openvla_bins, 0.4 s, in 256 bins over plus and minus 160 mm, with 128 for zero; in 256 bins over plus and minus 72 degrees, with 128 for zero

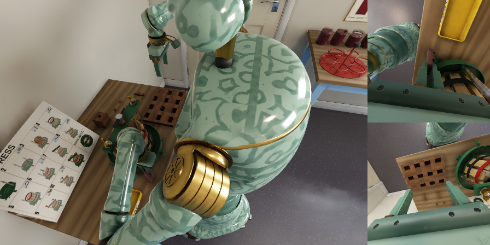R -95 -246 838, 5 60 80, -28 78 -57, 80. L -150 182 743, 6 59 81, -96 -19 21, 9. Base. Camera 1628, -6 -60 -80

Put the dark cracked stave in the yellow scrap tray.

128 128 128 128 128 128 186 117 124 103 134 129 126 0 128 128 128
